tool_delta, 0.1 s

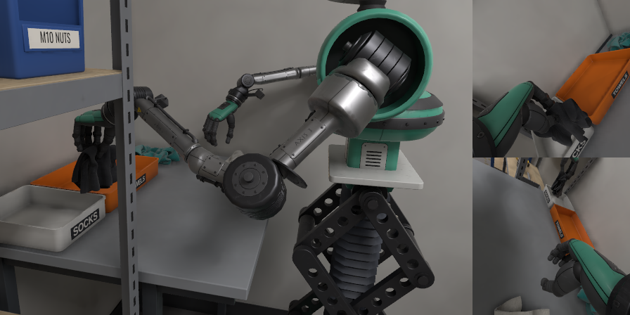R -34 331 1272, 0 100 1, -79 0 -61, 40, tips 15 19 124, 21 74 125, 4 75 125, -13 75 122, -28 77 109. L -326 271 894, -28 94 20, 74 34 -57, 6, tips 13 -32 125, 22 -53 126, 6 -53 127, -13 -49 122, -28 -49 109. Base. Camera 470, 2 29 96, 100 -5 0

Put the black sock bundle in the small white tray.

R500500500500500500499t500500500i500501500m500501500r500500500l500499500 L462462522507493483494t507458479i497524488m499513493r501506497l500500500 B500500500
